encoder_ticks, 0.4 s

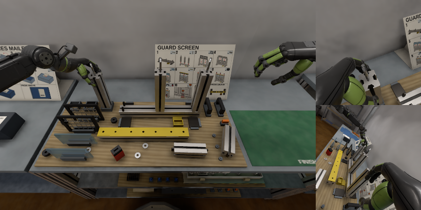R joints 64 72 -41 85 128 -82 -56, 465 -341 345, 12 32 -94, 32 88 34, 46, tips 15 16 124, 23 77 125, 6 77 125, -10 40 66, -21 39 59. L joints 84 56 -87 79 93 -44 30, 619 276 214, 0 -42 -91, -100 0 0, 58, tips 15 -10 124, 24 -83 125, 6 -83 125, -10 -40 66, -21 -40 59. Torso joints 460. Base. Head 0 49. Camera 102 -1 626, 66 0 -75, 0 -100 0
2778,2863,1580,3014,3502,1120,1415,46,15,16,124,23,77,125,6,77,125,-10,40,66,-21,39,59,3009,2682,1053,2950,3103,1549,2385,58,15,-10,124,24,-83,125,6,-83,125,-10,-40,66,-21,-40,59,460,0,0,2048,2048,2602

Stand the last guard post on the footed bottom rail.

2778,2863,1580,3014,3501,1120,1415,46,15,16,124,23,76,125,6,78,125,-10,40,66,-21,39,59,3009,2681,1053,2947,3104,1550,2384,34,15,-22,124,24,-71,125,6,-71,125,-10,-40,66,-21,-40,59,460,0,0,2048,2048,2601
